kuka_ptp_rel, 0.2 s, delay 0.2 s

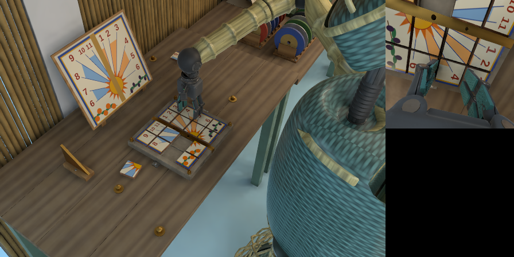R joints 100 36 70 116 -89 -74 -22, 636 -56 53, 0 0 -100, 98 18 0, 61. Torso joints 652. Base. Camera -109 682 1095, 47 -48 -74, -71 -71 0

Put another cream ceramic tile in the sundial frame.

PTP_REL {A1 0.16, A2 1.09, A3 0.21, A4 -2.48, A5 0.73, A6 -0.56, A7 2.78}
GRIP(63.9)
